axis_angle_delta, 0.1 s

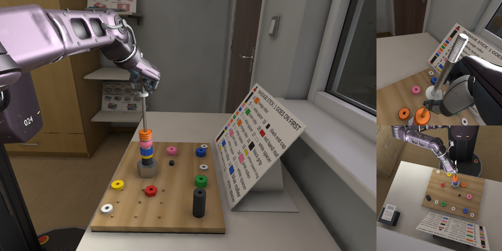R 436 -38 300, -13 36 -92, 94 34 0, 14, tips 13 20 105, 13 57 106, 6 37 56, -8 35 50, -18 34 45. Base. Camera 450 -653 472, 17 90 -41, 98 -17 2

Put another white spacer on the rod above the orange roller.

position: -0.1 -0.1 -5.6; gripper: 0.0; thumb: 0.1 0.4 0.0; index: 0.0 -0.6 -0.1; middle: 0.0 0.0 0.0; ring: 0.0 0.0 0.0; little: 0.0 0.0 0.0
